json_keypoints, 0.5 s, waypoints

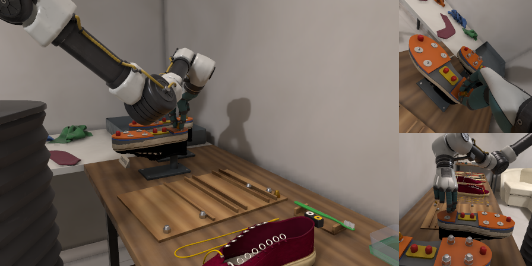R 513 -390 175, 0 0 -100, 66 75 0, 10, tips 15 33 125, 24 56 125, 7 59 125, -10 42 58, -22 41 53. Base. Camera -602 -577 418, 97 10 -24, 10 -99 -1
{"arm": {"points": [513.0, -390.7, 294.9, 503.1, -401.6, 174.9, 522.9, -379.1, 174.9], "thumb": [15.4, 32.5, 125.2], "index": [23.6, 55.9, 125.2], "middle": [6.9, 59.1, 125.2], "ring": [-10.1, 41.7, 58.5], "little": [-21.5, 40.7, 53.0]}, "base": [0.0, 0.0, 0.000]}

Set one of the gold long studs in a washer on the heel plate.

{"arm": {"points": [513.4, -390.5, 294.4, 503.1, -390.6, 174.5, 523.1, -390.3, 174.4], "thumb": [15.5, 52.4, 119.1], "index": [22.6, 49.4, 123.2], "middle": [5.8, 48.6, 120.7], "ring": [-10.1, 42.8, 56.3], "little": [-21.6, 41.9, 50.8]}, "base": [-0.1, -0.1, 0.000]}
